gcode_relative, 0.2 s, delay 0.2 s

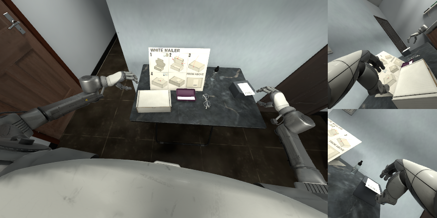R 663 -523 125, 67 21 -71, 68 21 71, 55, tips 13 15 134, 25 86 135, 6 87 136, -11 88 131. L 594 285 172, 36 -53 -77, -43 63 -64, 49, tips 13 -18 134, 25 -83 135, 6 -83 135, -11 -85 132. Base. Camera 122 11 700, 52 8 -85, 16 -99 0

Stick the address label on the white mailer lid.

T1 G91 G1 X8.9 Y2.6 Z-9.6 A0.0 B0.0 C0.0 S39.8
T1 M100 (thumb) 0.6 2.7 0.0
T1 M100 (index) 0.0 -4.0 0.0
T1 M100 (middle) 0.0 -4.3 0.0
T1 M100 (ring) -1.0 -4.0 0.0
T2 G91 G1 X0.3 Y0.1 Z-0.2 A0.0 B0.0 C0.0 S48.9
